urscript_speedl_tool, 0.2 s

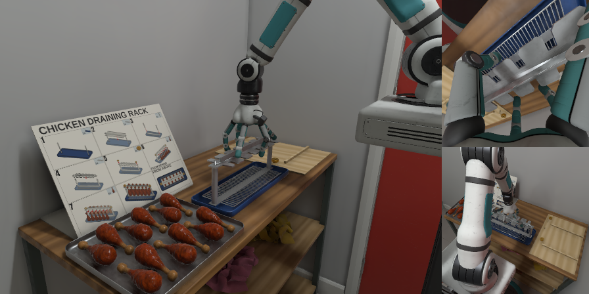R 90 314 970, 0 100 0, -82 0 57, 98, tips 0 -52 149, 119 -39 123, 33 50 148, -32 50 148, -118 -38 123. Base. Camera 1234, 1 30 95, 100 -2 0

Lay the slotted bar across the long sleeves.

speedl(in_tool([0.000, 0.000, 0.000, 0.00, 0.00, 0.00]), a=5)
rq_move(61)
set_thumb([0.000, -0.042, -0.004])
set_index([-0.017, 0.001, 0.018])
set_middle([0.018, 0.018, -0.005])
set_ring([-0.029, 0.021, -0.006])
set_little([0.015, 0.005, 0.020])
set_base([0.000, 0.000, 0.00])
